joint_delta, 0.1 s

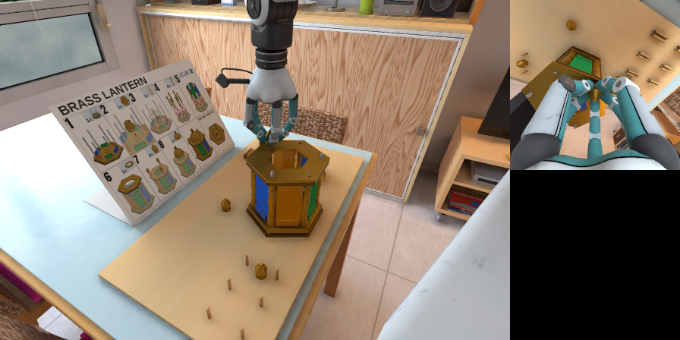R joints 6 27 110 0 43 94, 558 -55 184, 0 0 -100, -18 -98 0, 18, tips 0 -17 146, 16 -5 146, 10 13 147, -10 14 146, -16 -6 147. Torso joints 693. Camera 146 329 488, 63 -52 -58, -64 -77 -1

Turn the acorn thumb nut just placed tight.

R500500499500502769485t500507497i491504495m493491494r505492495l510503494
